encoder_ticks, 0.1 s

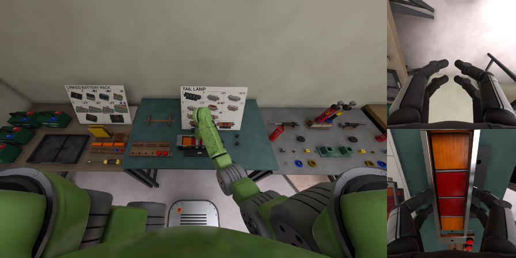R joints -20 7 28 67 135 128 -25, 506 -38 65, 0 1 -100, -100 0 0, 73, tips 19 -45 147, 18 45 146, -18 44 147, -18 -45 147. L joints 89 -28 64 72 44 -125 -37, 91 588 124, 0 15 -99, -99 -14 -2, 10, tips 18 13 146, 18 -13 146, -18 -13 146, -18 13 146. Torso joints 835. Base. Head 0 57. Camera 102 2 818, 54 0 -84, 0 -100 0
1818,2128,2367,2813,3581,3503,1760,73,19,-45,147,18,45,146,-18,44,147,-18,-45,147,3056,1734,2781,2868,2545,630,1630,10,18,13,146,18,-13,146,-18,-13,146,-18,13,146,835,0,0,2048,2047,2696

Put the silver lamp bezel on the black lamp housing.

1820,2134,2363,2805,3583,3502,1759,58,19,-19,142,18,5,137,-18,5,138,-18,-4,137,3055,1734,2781,2868,2545,630,1631,10,18,13,146,18,-14,146,-18,-13,146,-18,13,146,835,0,0,2048,2048,2694
